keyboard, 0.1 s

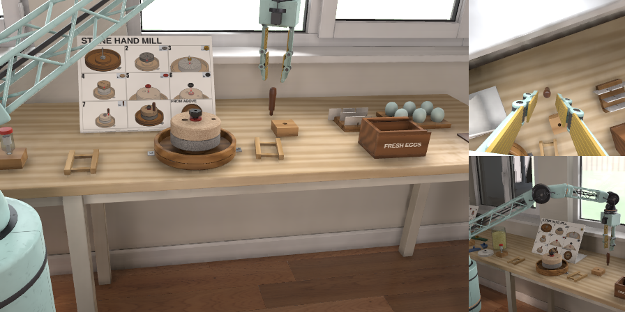R 153 435 1555, -1 100 -1, 96 0 -27, 50. Base. Camera 586, 2 43 90, 100 -4 0

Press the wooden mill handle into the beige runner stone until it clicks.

> f2
